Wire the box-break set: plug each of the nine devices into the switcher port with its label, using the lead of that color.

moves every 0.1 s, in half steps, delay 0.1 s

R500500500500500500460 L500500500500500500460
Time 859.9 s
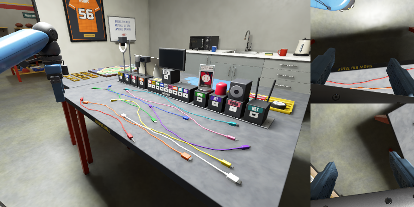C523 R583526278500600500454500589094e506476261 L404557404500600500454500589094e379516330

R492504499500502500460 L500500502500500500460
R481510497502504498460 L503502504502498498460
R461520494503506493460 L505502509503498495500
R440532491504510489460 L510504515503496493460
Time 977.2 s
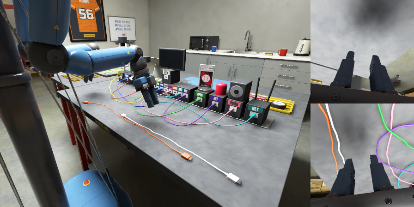C523 R498572412534591476558500581030e426513367 L382572521462591518457500410030e355514449

R510504444498522498500 L465504483500468502500
R510504456498518498500 L470504486500472502500
R506502471500512500500 L480504491500480500500
R504502483500506500500 L489502494500488500500
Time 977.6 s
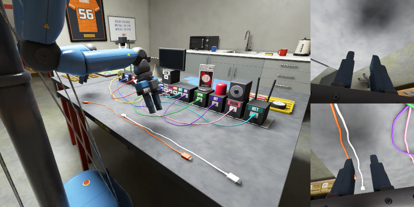C523 R500573401531591471570499571030e420512369 L375573518459591509479500402030e355514446

hold
hold
L500500500
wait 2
L502500502
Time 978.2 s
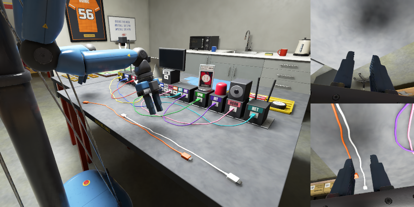C523 R501573399530591470571499570030e419512370 L374573517459591507483500402030e355514446

hold
hold
hold
B500497500
B498490500
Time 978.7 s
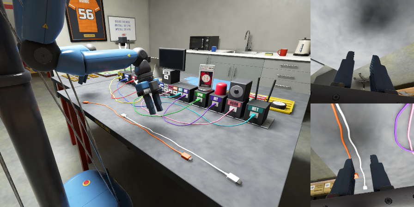C523 R501573399530591470571499570030e419512370 L375573517459591507482500402030e356514446

B495480500
B492471499
B491465499
B490460499
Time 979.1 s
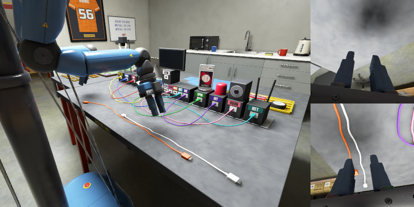C523 R504573394530590470571500570030e423512363 L378574512459591507482499402030e360514439

R501500496 B489457499
B489456499
B490458500
B490461500
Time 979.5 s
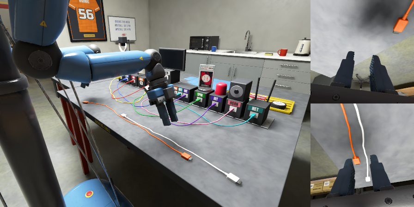C523 R516573373530591470571499570030e435511342 L391573492459591508482500402030e372514419

B491467499
B493473499
B496481500
L497502505 B498490500
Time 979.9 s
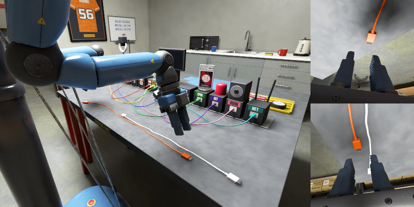C523 R523573361530591470572499570030e441511333 L398573480459591508482500402030e378514409

hold
hold
hold
hold
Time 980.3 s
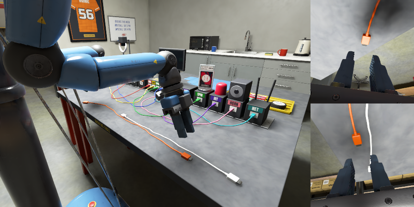C523 R524573360530591470572499570030e442511331 L399573478459591508482500402030e379514407

hold
hold
hold
hold
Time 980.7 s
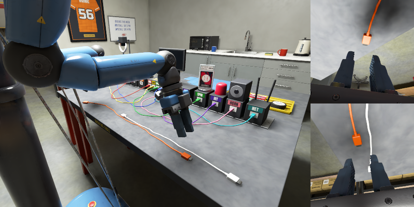C523 R524573359530591470572499570030e442511331 L399573478459591508482500402030e379514407

hold
R498508500 L498508500
R495518497 L495518497
R493532495 L493530493
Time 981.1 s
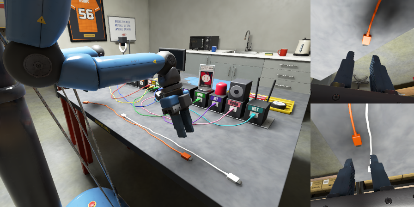C523 R524574360530590470572499570030e442511330 L398574478459591507482500402030e379514407

R489542496 L491540493
R491534497 L491536495
R494522499 L494524499
R496510501 L496510501
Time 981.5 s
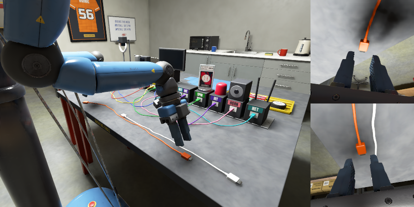C523 R522581359530591470572500570030e442511330 L397581477459591507482500402030e379514406

hold
hold
hold
hold
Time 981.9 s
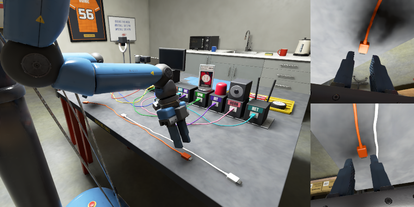C523 R522583359530591470572499570030e442511330 L396583477459591508482500402030e379514406

hold
L500500498
hold
hold
hold
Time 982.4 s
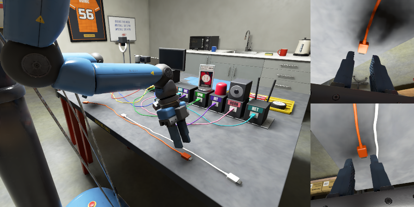C523 R522583359530591470572499570030e442511330 L396583477459591508482500402030e379514406

R505510495 L496510501500500502500
R511522490498500502500 L492520501
R513530492 L490528503
R509534495 L492534503
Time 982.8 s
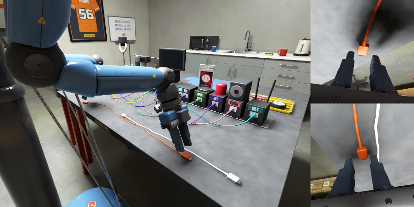C523 R523586357529591469572501570030e442512331 L395586477458590508482500402030e379514406

R506530497 L496532501
R500524498 L498524500
R500514498 L500512500
hold
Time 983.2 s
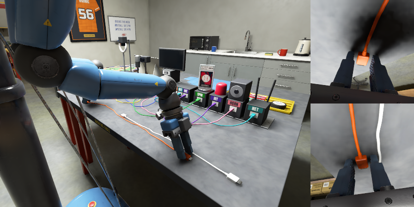C523 R524592357529591469572501570030e444513334 L394592477458590507482500402030e380514407

hold
L500500500500498500500
hold
hold
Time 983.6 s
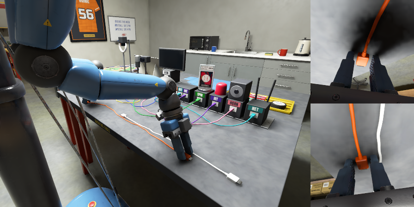C523 R524592357529591469572501570030e444513334 L394592477458590507483500401030e380514407

R498500500500500500470 L500500500500500500470
hold
hold
hold
hold
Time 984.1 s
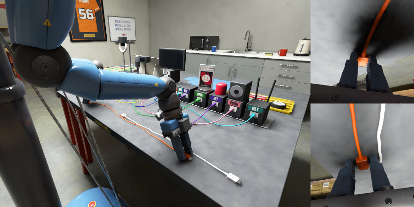C523 R524592357529591469572501570022e444513333 L394592477458590507483500401019e381514408

hold
R502496500 L500496500
R502486502 L500486502
R502472502 L502472502
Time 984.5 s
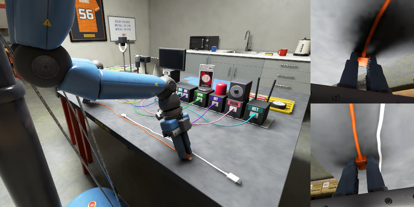C523 R524592357529591469572501570019e444513333 L394592477458590507483500402019e381514407

R502448502 L502448502
R503426506 L505426505500502500500
R513414516500496500500 L515414516500508500500
R523414529500490500500 L528414528500516500500
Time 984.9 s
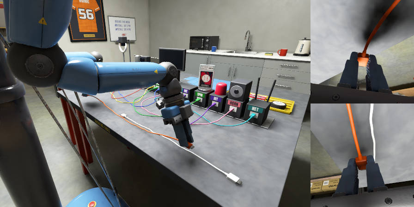C523 R526576359530591470571500571019e443512332 L396576479459591509480500402019e379514406

R535436545500482500500 L543436544500524500500
R543462558500476500500 L555462557500532502500
R548476564498474500500 L559478560498536502500
R546484564500474500500 L559484560498536500500
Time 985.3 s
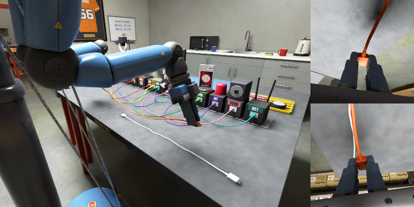C523 R533566368533591474560501580019e448514335 L406566489460590517462500408019e382515412

R544486562502474500500 L559486558500536498500
R541486561500474500500 L557486556502536498500
R537486561500474500500 L555486555500534498500
R534488564502474500500 L554488553500536498500
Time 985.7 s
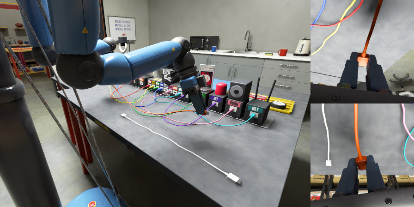C523 R542563382538591481543501590019e458516341 L418563502467591526438500422019e389517422

R528492565502474500500 L551492547500536500500
R520492566500474500500 L549494543500536500500
R514494565500474500500 L547494542500536498500
R508496566500474500500 L544496538500536498500
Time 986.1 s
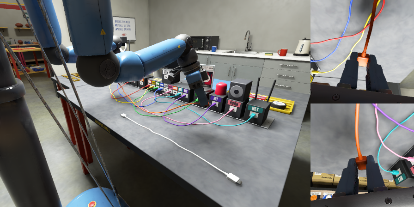C523 R548561399541591490522501598019e467517349 L431561513477591535417500444019e395516431

R502498566502474500500 L540498535500534500500
R498500569502474500500 L539498533500534500500
R492502570500474500500 L537502529500536498500
R488502570500474500500 L536502527500536498500
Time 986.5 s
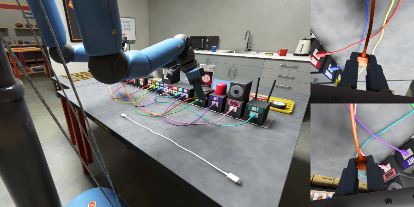C523 R548562414542591498502501600019e472516354 L440561521487591539405500469019e399516435

R484504569502474500500 L534504523500536500500
R480506570502474500500 L532504522500536500500
R476506572500474500500 L529506518500536500500
R472506571500474502500 L529508516500536500500
